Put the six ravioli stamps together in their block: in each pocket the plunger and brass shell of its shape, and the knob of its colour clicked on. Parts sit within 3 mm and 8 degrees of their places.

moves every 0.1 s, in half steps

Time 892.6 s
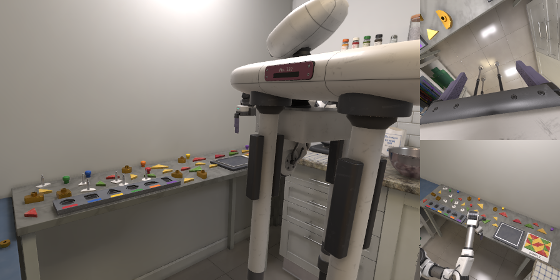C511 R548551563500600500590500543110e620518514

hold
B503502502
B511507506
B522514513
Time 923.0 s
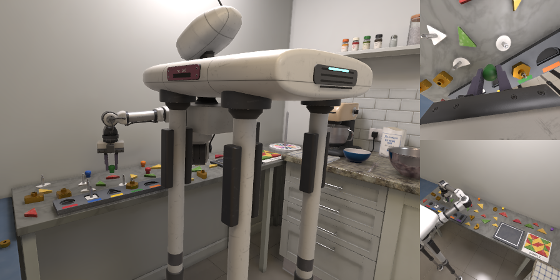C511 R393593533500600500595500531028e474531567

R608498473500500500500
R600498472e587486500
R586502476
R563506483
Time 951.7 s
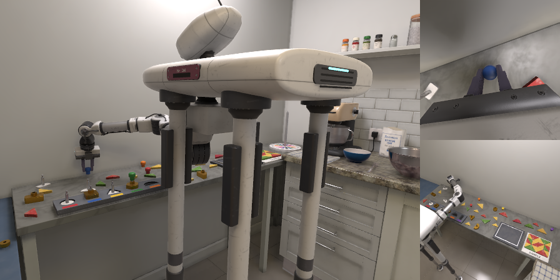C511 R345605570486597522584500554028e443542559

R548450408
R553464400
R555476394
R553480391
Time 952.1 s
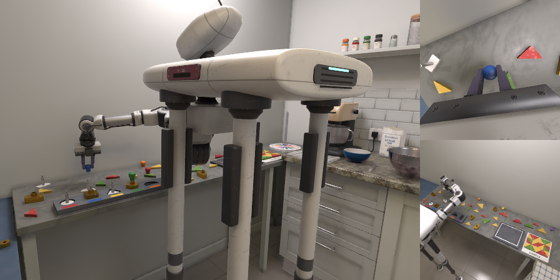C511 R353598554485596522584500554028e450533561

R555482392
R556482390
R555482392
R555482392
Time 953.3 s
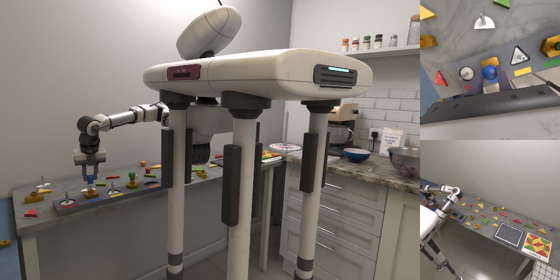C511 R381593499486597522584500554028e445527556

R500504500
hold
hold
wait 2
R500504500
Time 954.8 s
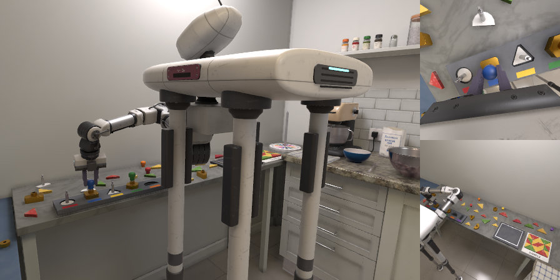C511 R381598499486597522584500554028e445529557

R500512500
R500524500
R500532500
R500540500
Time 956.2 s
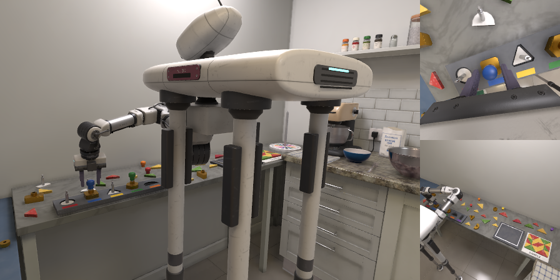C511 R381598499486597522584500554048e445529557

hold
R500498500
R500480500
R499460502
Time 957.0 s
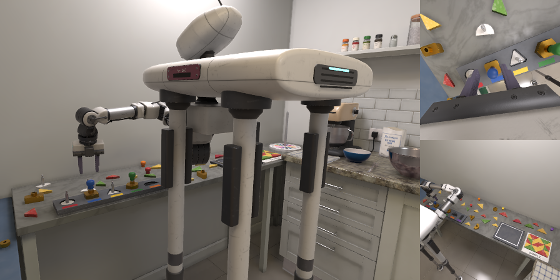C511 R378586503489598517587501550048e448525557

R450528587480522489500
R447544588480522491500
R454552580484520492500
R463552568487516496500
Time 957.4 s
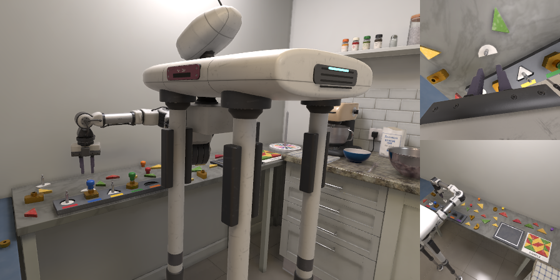C511 R368594522499600504594500534028e449535561

R475546544491510497500
R485534527494506498500
R492518510
hold
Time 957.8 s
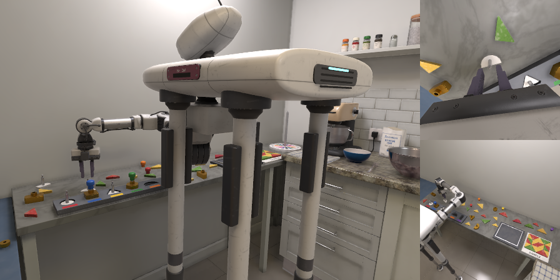C511 R365600527500600500595500531028e448540562

hold
hold
hold
R501520498
R501542498
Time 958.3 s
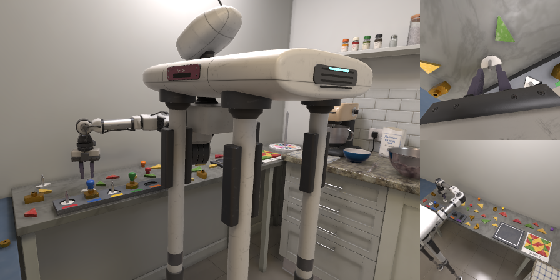C511 R365602527500600501595500531028e448540562

R501556498
R498550499497500501472
R500534500
R500516500500500500500
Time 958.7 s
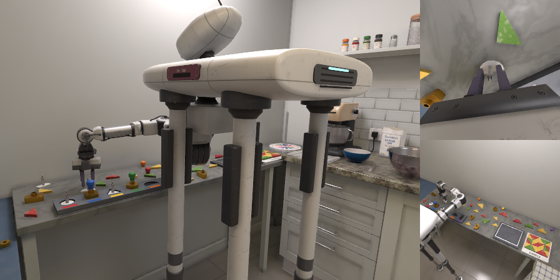C511 R365611527500600499595500531028e448545562

hold
hold
hold
hold
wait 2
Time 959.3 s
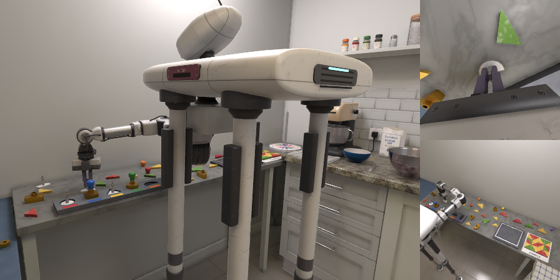C511 R365611527500600500595500531010e448545562

R500480500
R502458501
R504430501
R514414503500496500500
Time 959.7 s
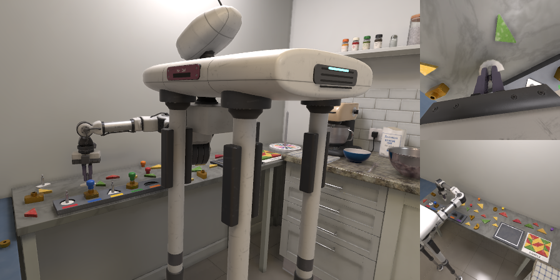C511 R365601527500600500595500531010e448542562

R539414509500492500500
R569430515500490500500
R591452518500490500500
R603468520501490498500
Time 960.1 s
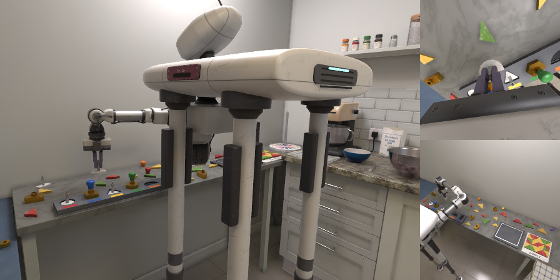C511 R379589530499600500593501537010e460534565

R609480522501490498500
R611484522499490497500e609506522
R611484522498490499500
R611484522500490500500
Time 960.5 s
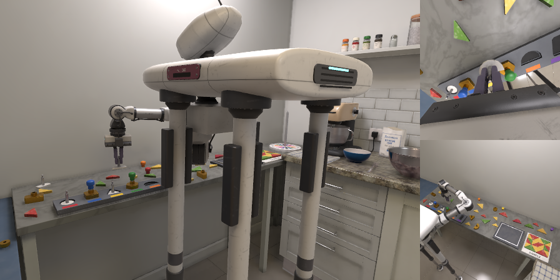C511 R401585534499600500590501544010e481534569

R611486522501490498500
R613488523501490498500
R611498522499490497500
R605512520500490500500
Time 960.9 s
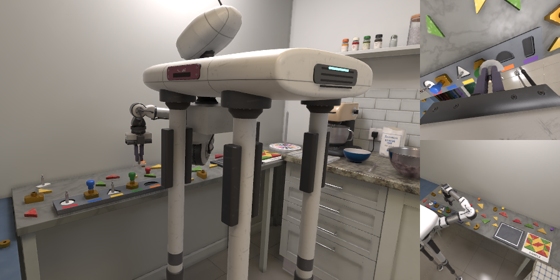C511 R423583538500600500587500550010e505536568

R579536516500488500500
R551558511500490500500
R524576504499490497500
R508580501501492498500
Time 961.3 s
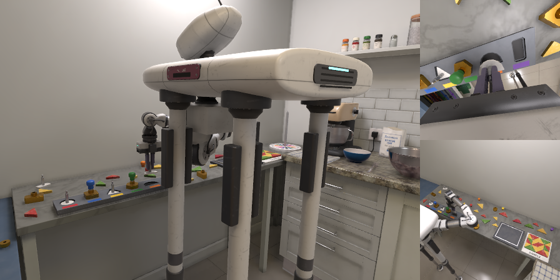C511 R433595540500600500583500556010e519545566

R500564500500494500500
R498542499
R500522500
R500512500
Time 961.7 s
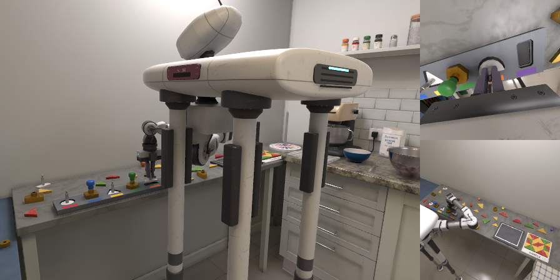C511 R433603540500600500582500558010e519550566

hold
hold
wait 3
R500508500
R501518498
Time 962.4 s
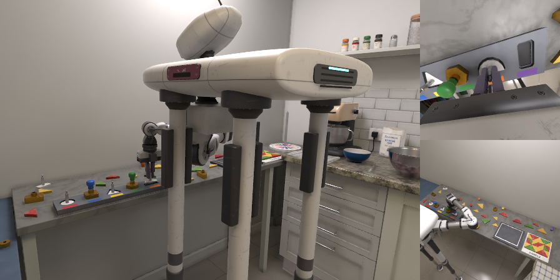C511 R433605540500600500582500558010e519551566

R501520498
R500514500
R500510500
R500510500
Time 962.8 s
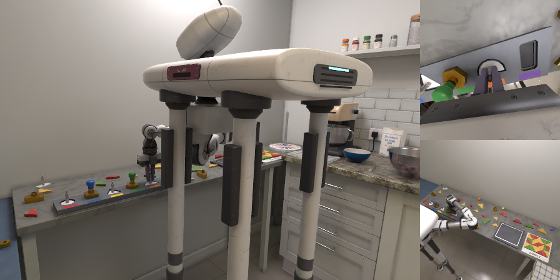C511 R433608540500600500582500558010e519552566

hold
hold
hold
R500500500500500500518
hold
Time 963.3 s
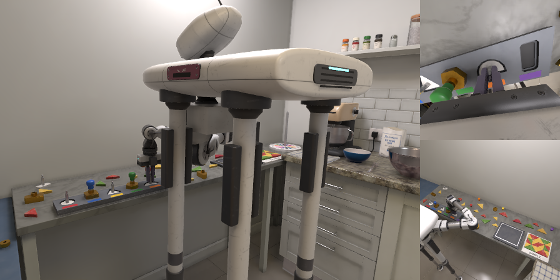C511 R433608540500600500582500558010e519553566

hold
hold
R500496500
R500480500
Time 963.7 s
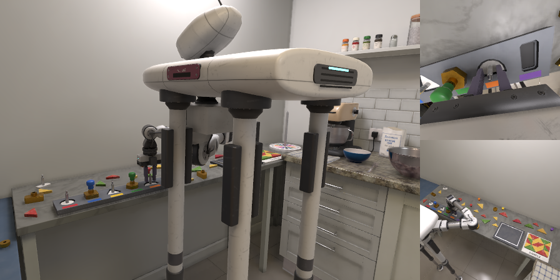C511 R433608540500600500582500558028e519553566

R500458500
R501430504500502500500
R502414513500508500510
R509424541500514500500
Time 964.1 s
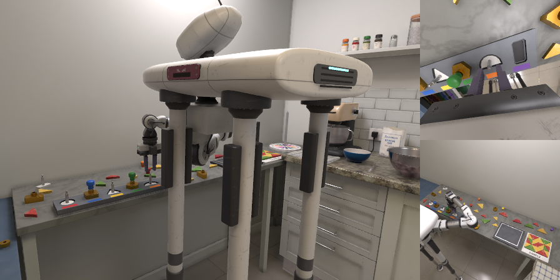C511 R433594541500600500584500555028e519546565

R516448571500518500500
R524478597500518500500
R525498608500518500500
R527512615500520500500
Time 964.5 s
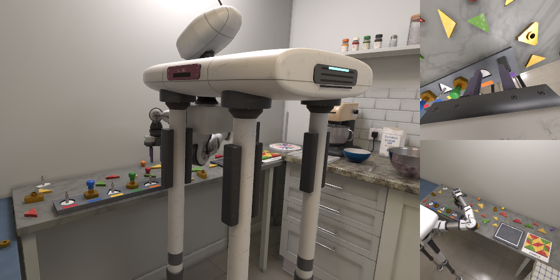C511 R437589560499600500590501544038e526545562

R526514616500520500500
R527516615501520498500
R525516614503520499500
R525516614502520501500
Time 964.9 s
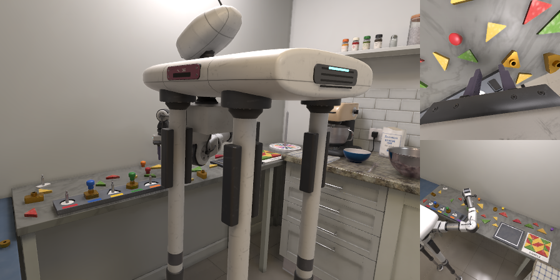C511 R443593583500600500595500531038e529547561

R525516614502520501500
R527516615500518500500
R525516614501518498500
R524518616503520499500
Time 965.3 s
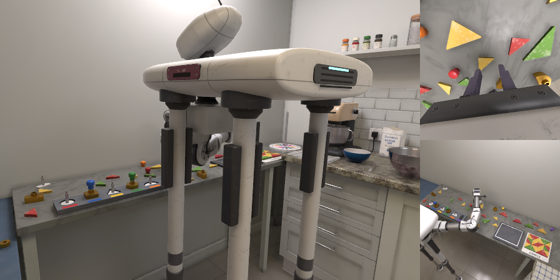C511 R448596606500600499598500518038e527549562

R524518616502520501500
R524518616502520501500
R525516614500520500500
R525518614503520499500
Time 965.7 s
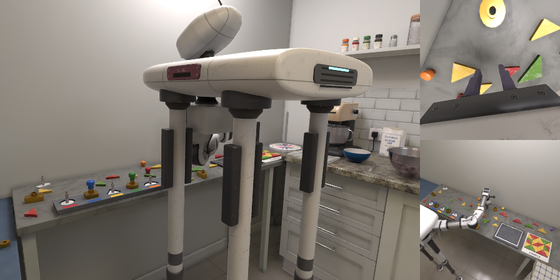C511 R454599629500600499600500504038e519549566

R523518613503518499500
R521520606503516499500
R518520592502514501500
R513518568502510501500
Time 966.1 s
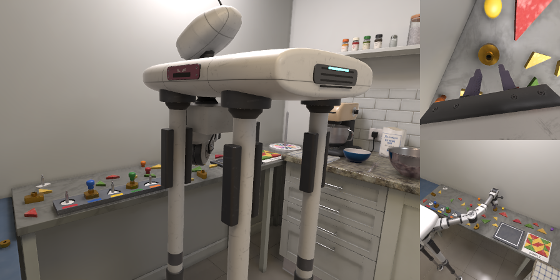C511 R458602648499600499600500494038e505550570

R507516542503506499500
R502510520
hold
R499500502
hold
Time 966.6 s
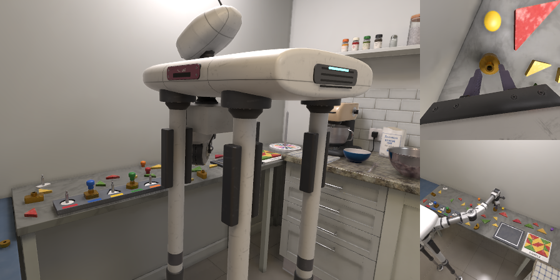C511 R459604652500600500600500492038e498551571

hold
hold
R500510500
R498520499
R498524499
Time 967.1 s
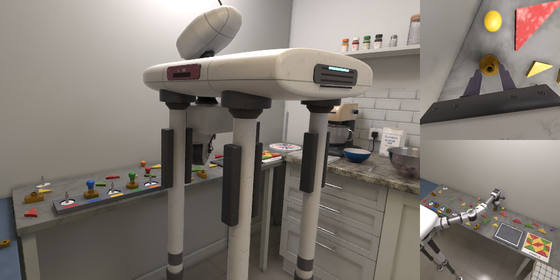C511 R459605652500600500600500492038e498552571

R497520501500500500462
R500514500
R500510500
hold
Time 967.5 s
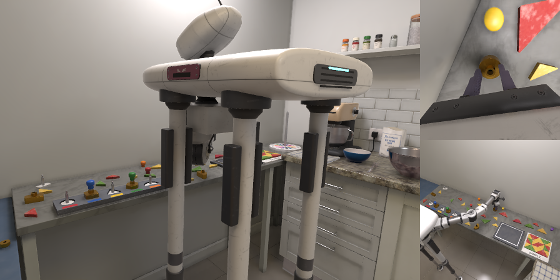C511 R459609652500600500600500492032e499554571

hold
hold
hold
hold
R499480497
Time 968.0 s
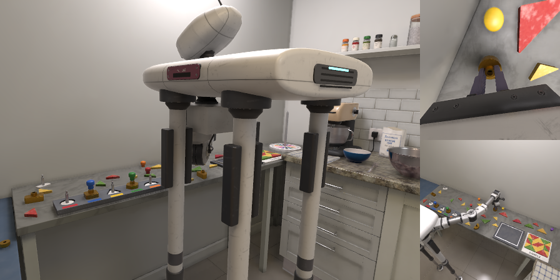C511 R459609652500600500600500492020e499554571

R493460489
R480442464
R466442438
R453454415
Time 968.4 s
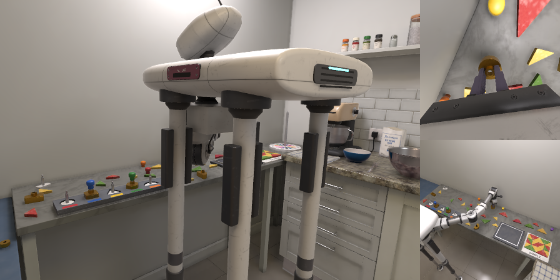C511 R454599644500600501600500492020e504549570

R446470404497498501500
R443482399e537502491
R443486399497498501500
R441490398500498500500
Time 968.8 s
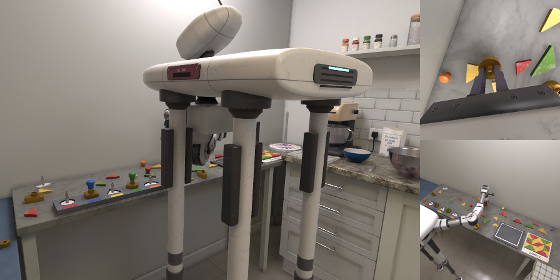C511 R443595624500600500600500493020e512548568

R442488396
R442488396498498499500
R442488396497498501500
R441490398
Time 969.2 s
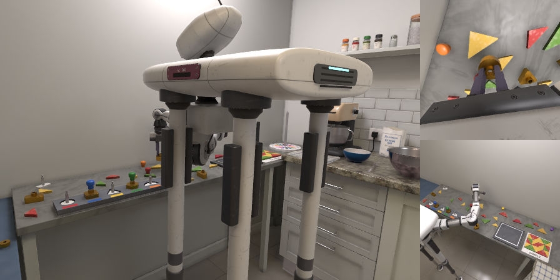C511 R433593606500600500600500494020e513547568

R441488398500498500500
R441488398
R441488398498496499500
R441490398
